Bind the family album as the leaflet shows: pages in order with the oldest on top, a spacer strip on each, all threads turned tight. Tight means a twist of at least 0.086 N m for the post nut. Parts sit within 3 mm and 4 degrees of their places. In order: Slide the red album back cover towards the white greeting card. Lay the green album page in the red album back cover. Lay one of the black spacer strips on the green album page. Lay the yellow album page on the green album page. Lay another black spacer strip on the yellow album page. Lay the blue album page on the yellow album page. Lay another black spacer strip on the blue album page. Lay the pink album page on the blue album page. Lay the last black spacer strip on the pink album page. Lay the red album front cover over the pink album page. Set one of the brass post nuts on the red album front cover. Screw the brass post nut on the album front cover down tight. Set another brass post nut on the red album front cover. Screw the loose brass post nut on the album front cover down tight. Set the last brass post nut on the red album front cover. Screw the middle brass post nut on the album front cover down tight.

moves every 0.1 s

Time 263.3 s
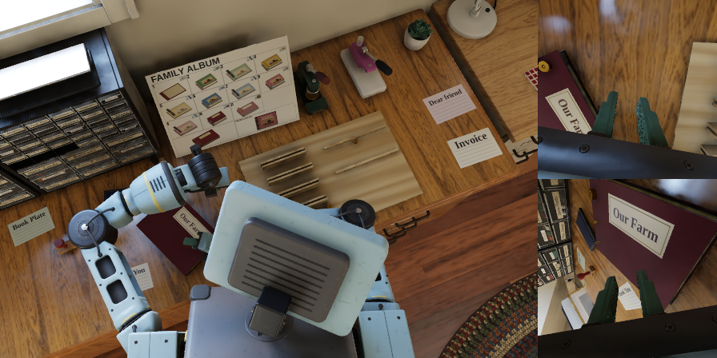C571 R442838315424562522559579482026e558813324 L461836356496599511598502520026e393785311

L536494504503493501500
L526496503502495501500
L513498502
L504499501501499500500
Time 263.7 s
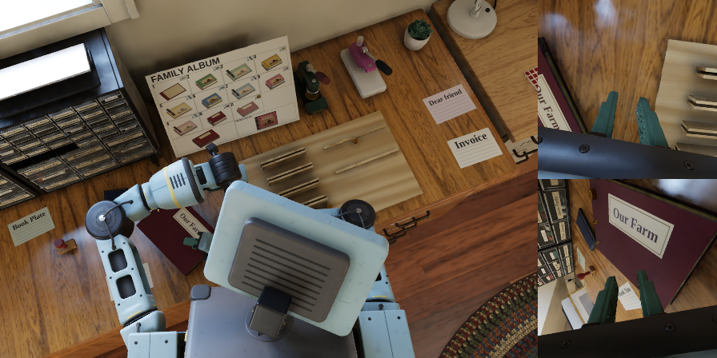C571 R442838315424562522559579482026e558813324 L470834357494599513597502526026e403784316

L500500500
hold
B499500499
B494496489
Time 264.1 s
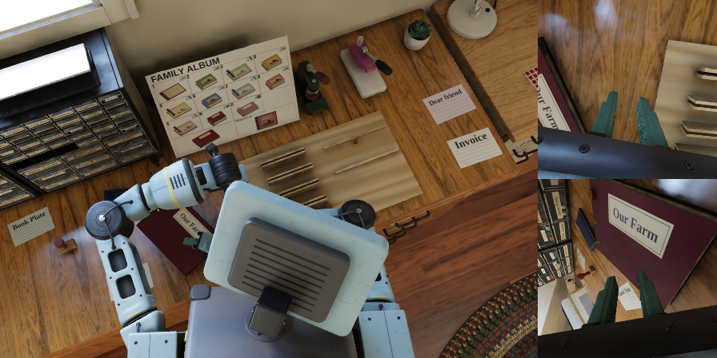C571 R443838315424562522559579482026e558813323 L470834357494599513597502526026e403784316

B486489471
B477482455
B473479448
R501499498 B476481453
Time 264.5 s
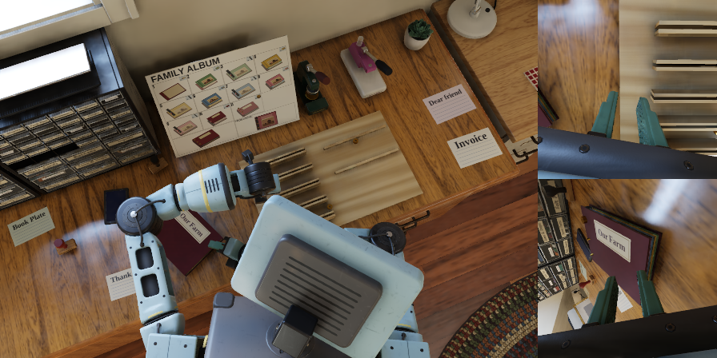C571 R463838312428561532556579475026e576813308 L496834350496599514599502513026e421784319

B483487467
B493495486
hold
hold
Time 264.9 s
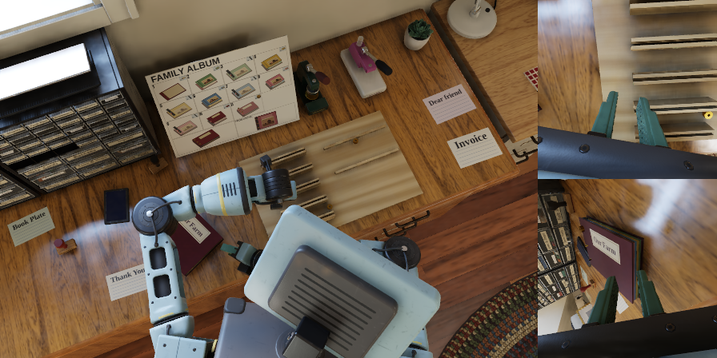C571 R469838311429562535555579472026e584813299 L503834347497599514600502509026e431784319

hold
hold
hold
hold
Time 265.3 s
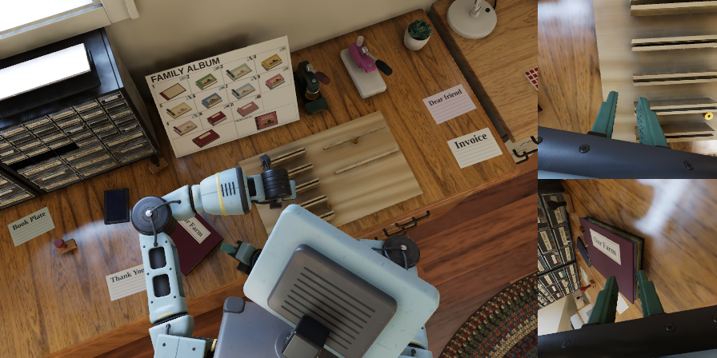C571 R469838311429562535555579472026e584813299 L503834347497599514600502509026e430784319

R501499498 L502501500500500500504
R504496485500497500500 L514502499501497500500
R508492471500494500500 L529504499503494500500
R513488458500491500500 L542506498504492501500
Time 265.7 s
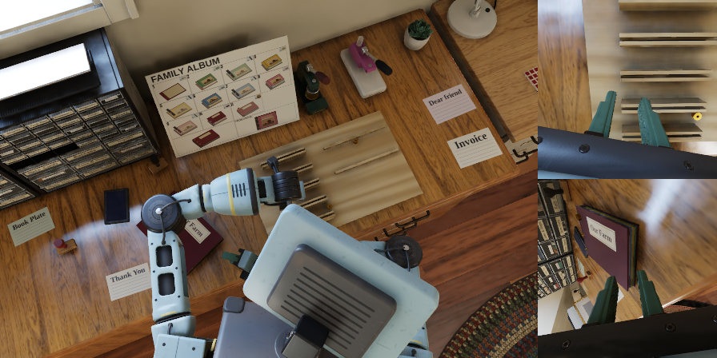C571 R471836302427562531557579476026e586813299 L512836347496599517599502515030e436784320

R515486451500490500500 L550507498504491501500
R513487456500491500500 L553508497505490500500
R509490467500494500500 L553508497505490500500
R504495482500496500500 L553508498505490500500
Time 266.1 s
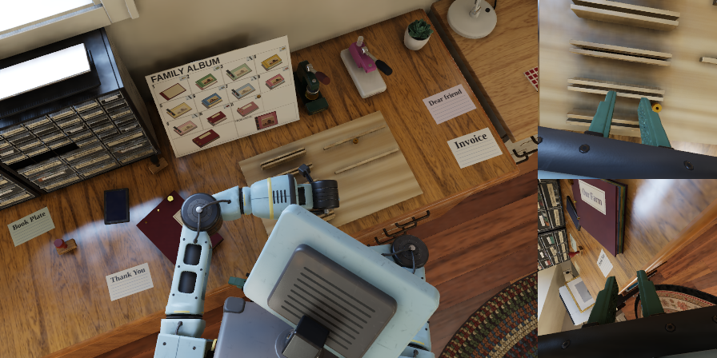C571 R476831286424561522559579483026e589811299 L534839345492597522596501529030e459786321

R501498494 L550508498505490501500
L536513499504493500500
R500500500 L520518499502497500500
L506513500501499500500
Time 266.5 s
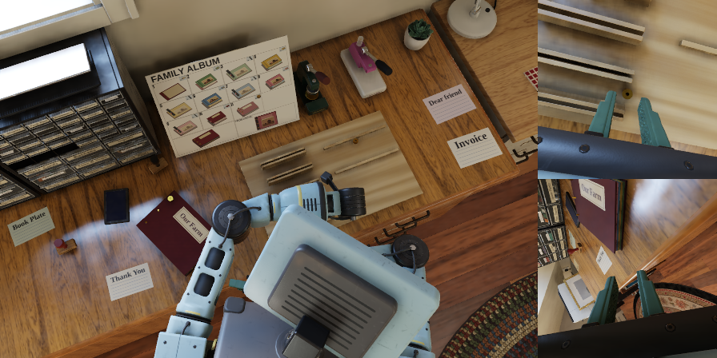C571 R476831285424561522559579483026e589811299 L547845345489596525593501537030e477788318

hold
L500500500
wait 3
L500500501
hold
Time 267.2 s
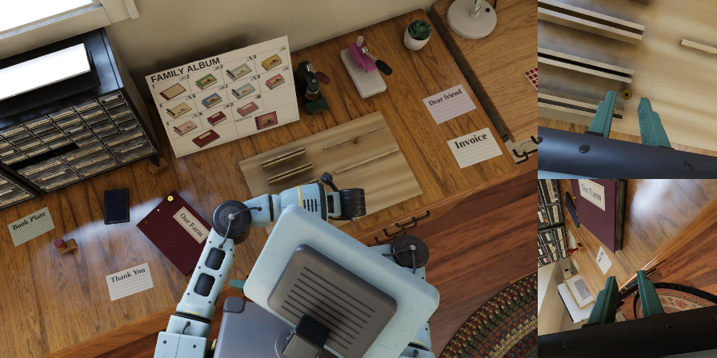C571 R476831285424561522559579483026e589811299 L547845345489596525593500538030e477789317

hold
hold
L498510503501500499497
L497520506
L497522506
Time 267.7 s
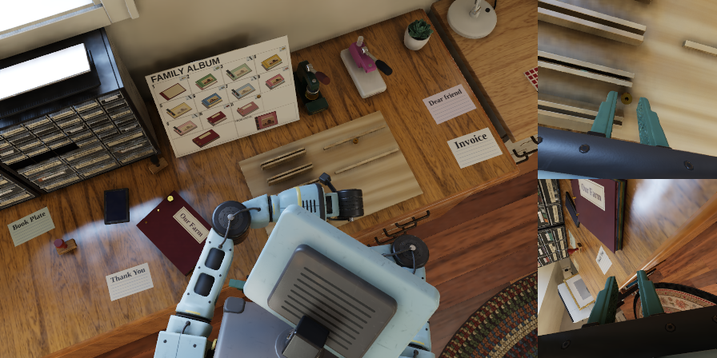C571 R476831285424561522559579483026e589811299 L547848346490596526593499538027e476791318

L499517503501500500500
L500510500
hold
hold
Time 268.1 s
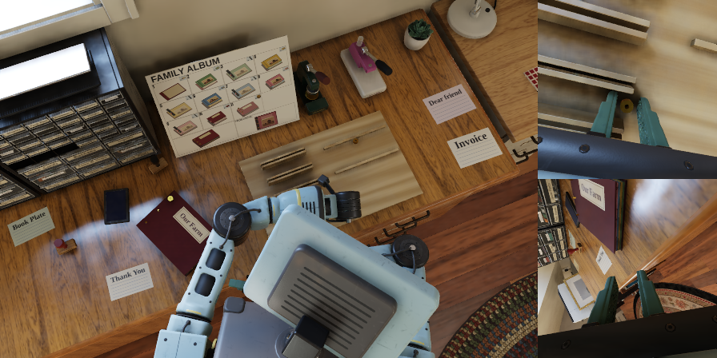C571 R476831285424561522559579483026e589811299 L547854347490596527593499537027e476794317

L500500500500500500473
hold
hold
hold
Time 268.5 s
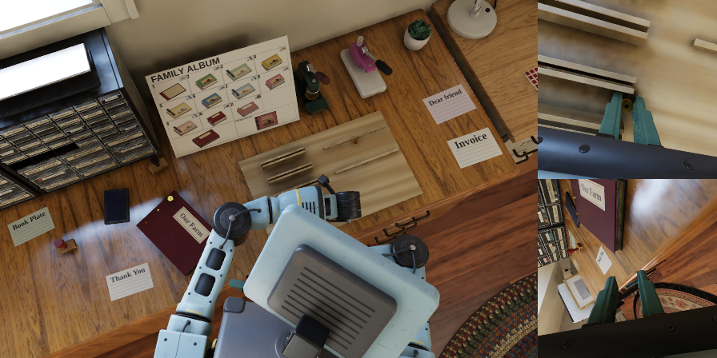C571 R476831285424561522559579483026e589811299 L547854347490596527593499537015e476794317

hold
hold
R490502508 L500485501
R480505518 L498471501500501500500
R471507526 L488466500500505500500
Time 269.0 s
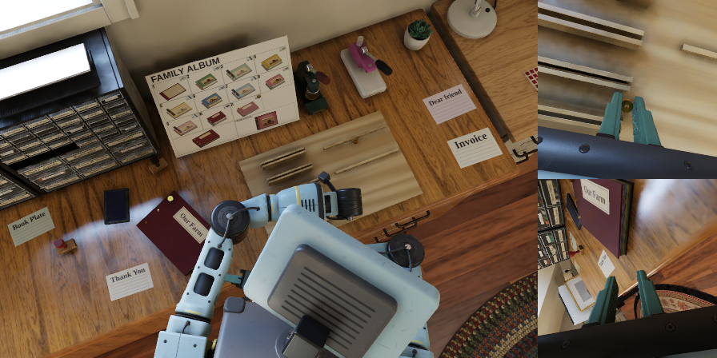C571 R470832290424561522559579483026e586811300 L546846347491596527593499536015e476791318

R466509530 L477471499499511500500e469480508
R462509532 L468478499499515500500
R462509533 L462486499500518500500
R463509533 L460491499500519500500
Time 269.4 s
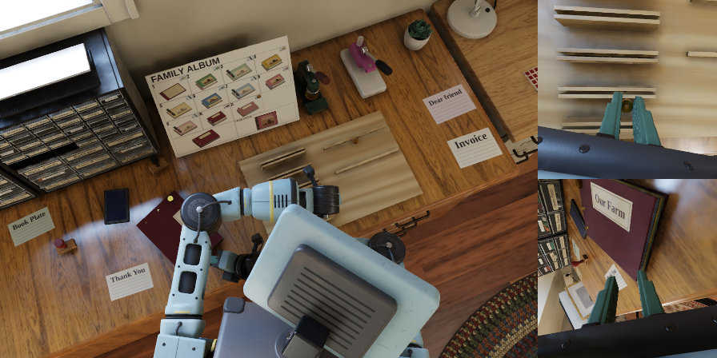C571 R455836304424562521559579483026e574810301 L532838347498596529599499513015e459784321

R464509532 L460491499499519500500
R469512527 L460492499499519501500
R477515520 L461494499500519501500
R488517511 L461495499500519500500
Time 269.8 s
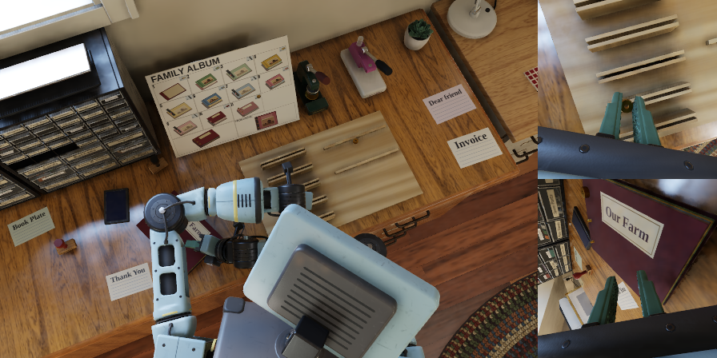C571 R443842315424562521559579483026e562809300 L515835346505596528599499484015e438783321

R496516504 L460496498500519500500
R499513501 L460497498499519500500
R500509500 L460497498499519500500
R500506500 L460498499500519500500e456498480
